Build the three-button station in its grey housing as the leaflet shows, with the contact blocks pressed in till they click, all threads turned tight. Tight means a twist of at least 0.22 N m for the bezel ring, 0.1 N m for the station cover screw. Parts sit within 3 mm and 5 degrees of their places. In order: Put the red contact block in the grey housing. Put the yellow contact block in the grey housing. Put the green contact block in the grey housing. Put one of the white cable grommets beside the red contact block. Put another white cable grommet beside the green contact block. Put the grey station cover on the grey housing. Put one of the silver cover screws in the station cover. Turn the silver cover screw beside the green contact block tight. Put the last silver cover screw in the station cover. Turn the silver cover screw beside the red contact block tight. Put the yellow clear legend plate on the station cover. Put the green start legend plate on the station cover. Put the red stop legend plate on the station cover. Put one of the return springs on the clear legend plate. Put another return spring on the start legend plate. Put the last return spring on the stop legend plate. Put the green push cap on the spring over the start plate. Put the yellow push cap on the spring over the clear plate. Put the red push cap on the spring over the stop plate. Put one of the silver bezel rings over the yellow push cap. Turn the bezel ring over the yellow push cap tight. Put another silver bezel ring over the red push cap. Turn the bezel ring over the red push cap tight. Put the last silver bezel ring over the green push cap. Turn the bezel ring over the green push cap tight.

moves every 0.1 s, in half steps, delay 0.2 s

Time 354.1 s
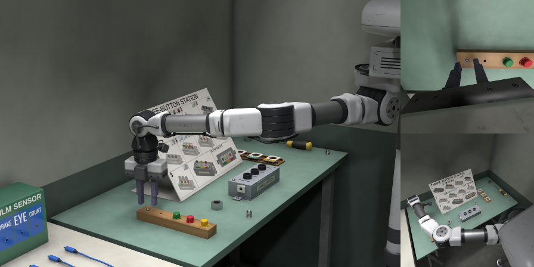C516 R465657619500600500594500467029e549590589

R500510500
hold
hold
R500500500500500500471
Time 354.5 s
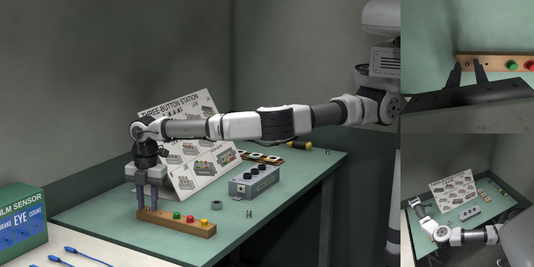C516 R465660620500600500594500467029e549591589

hold
hold
hold
hold
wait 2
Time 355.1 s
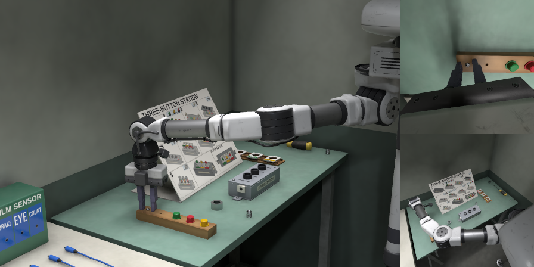C516 R465661620500600500594500467010e549591589

hold
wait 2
R500484500
R502466501500498500500
R512434508500488500500
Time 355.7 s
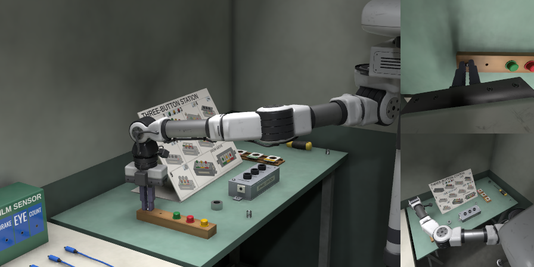C516 R465660620500600500594500467009e549591589

R529416519500476500500
R559426539498452499500
R587458558498428499500
R608484573500412500500e535474456
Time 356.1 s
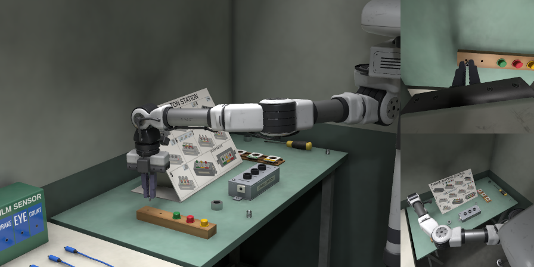C516 R468647622499600500598501478009e552582585

R616496580500404500500e532480462
R620500581501400498500
R619500582501400498500
R619502582501400498500
